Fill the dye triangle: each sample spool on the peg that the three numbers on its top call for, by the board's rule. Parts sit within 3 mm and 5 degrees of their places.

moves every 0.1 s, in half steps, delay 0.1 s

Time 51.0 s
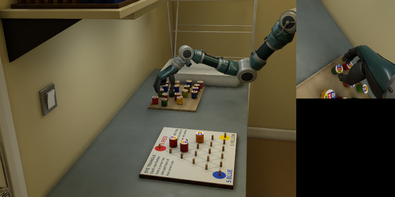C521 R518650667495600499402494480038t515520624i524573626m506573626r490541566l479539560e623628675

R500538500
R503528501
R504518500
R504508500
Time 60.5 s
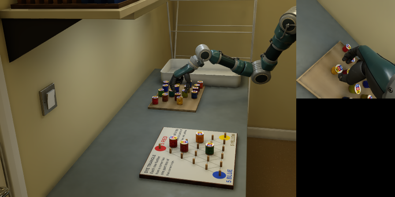C521 R538650672495600500400495505038t515520625i524574626m507573625r490540566l479539560e642632680

hold
hold
R501498497
hold
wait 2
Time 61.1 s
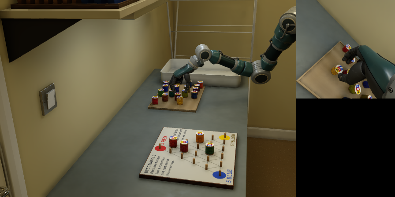C521 R538650671495600500400495505038t515520625i524574626m507573625r490540566l479539560e641632680

R502516499
R502532499
R502542499
R502538499
R502530499
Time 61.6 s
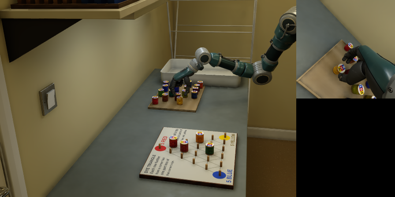C521 R538655671495600500400495505038t516520625i524574626m507573625r490540566l479539560e643633679

R504520498
R502508499
hold
hold
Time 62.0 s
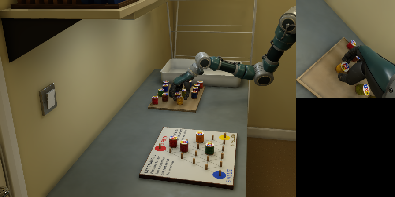C521 R538660671495600500400495505038t515520625i524574626m507573625r490540566l479539560e644634678

hold
Rt499506500i500493500m500494500
R502498499500498500500t499512500i500488500m500489500
Rt500504499i499497499m500498499
R502498499501498502500t501508498i499496498m499497498r500500498l500501498
R502500499501498502500t502513496i499495498m499495498r500500497l500500497
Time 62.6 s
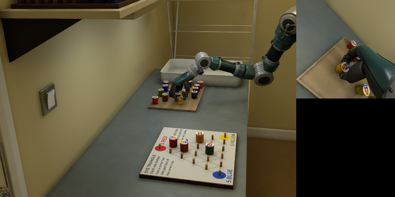C521 R538660671495600500400495504026t515525625i524567626m507567626r490540566l479539560e644634678

R502496499500498500500t501514497i499493499r500500497l501500497
R502480499500498500500m500494498r500500497l501500497
R502456499500496500500i499492498r500500497
R503428494500488500500r500500497l500500498
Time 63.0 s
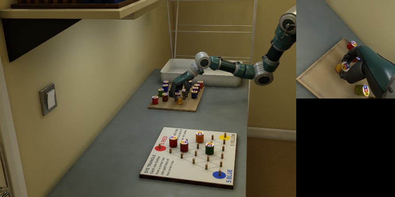C521 R538659671495600500400495503024t515528624i524567626m506567625r490540563l479539556e644633679

R504412482500480500500r500500497l500500498
R503422449500474500500
R505448414500472500500i499493498r500501497l500501498
R507474391500472500500
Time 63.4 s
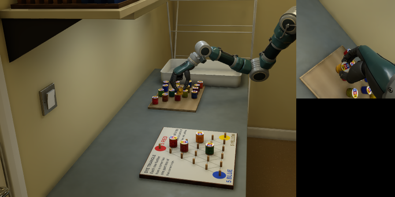C521 R538644667494600500401494492024t515527624i524566625m506567625r490540559l479539554e639629684

R509488383500472500500
R511498382500472500500t500513496r499501499l500501499
R514500383498472501500
R517500385497472499500
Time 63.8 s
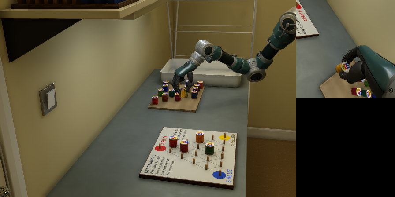C521 R540641645495600499404495472024t515527624i524566625m506567625r490541557l479541552e634629681

R520498386499472498500t501513497r500502499l500501499
R524498386500472500500
R529498386498472501500
R534498388498472501500
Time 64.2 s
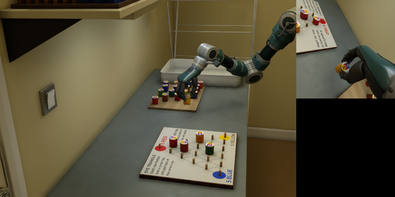C521 R543641622495600499411495454024t514527624i524566625m506567625r490543556l478542551e628630675

R535498389498472501500
R540498389500472500500
R542498390500472500500
R546498393500472500500e481510449
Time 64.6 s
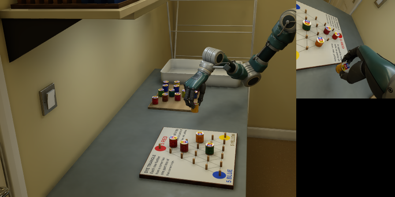C521 R550641599496600497422495438024t514527624i524566625m506567625r490543556l478542551e623631668

R548500396497472499500
R545500405497472499500
R540500416498472501500
R531502439500476500500
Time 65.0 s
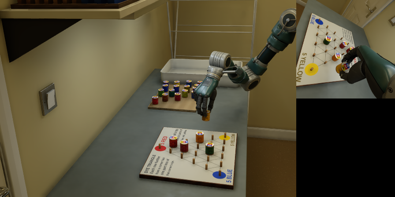C521 R559641579497600496435495424024t514527624i524566625m506567625r490543556l478542551e619633657

R522504459500482500500
R512504480
hold
hold
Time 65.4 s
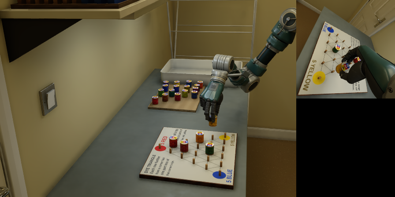C521 R563642569497600496445495416024t514527624i524566625m506567625r490543556l478542551e617632653

R503498501
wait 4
R504498503
hold
hold
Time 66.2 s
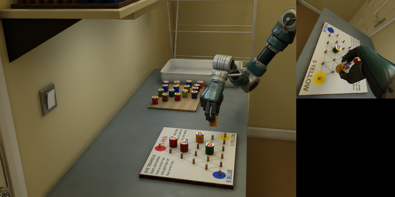C521 R563642569497600496445495417024t514527624i524566625m506567625r490543556l478542551e617633653

hold
R504520498
R503540496
R504550498
R502542499
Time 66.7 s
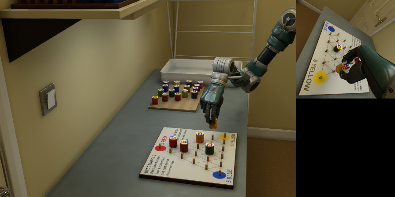C521 R563646569497600496445495416024t514527624i524566625m506567625r490543556l478542551e619633653

R503538501
R503534501
R504530500
R504524498
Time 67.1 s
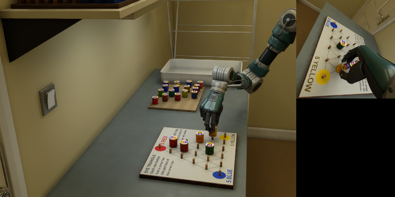C521 R563654569497600496445495417024t514527624i524566625m506567625r490543556l478542551e622635655

R504518498
R503512501
R503506501
hold
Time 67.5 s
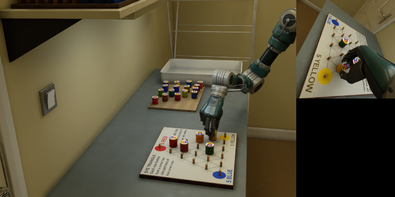C521 R563658569497600496445495417024t514527624i524566625m506567624r490543556l478542551e623635655

hold
Rt500507498i499497499m500497499
R503500501500502500500t500499500i500499500m500499500
Ri500501500m500501500
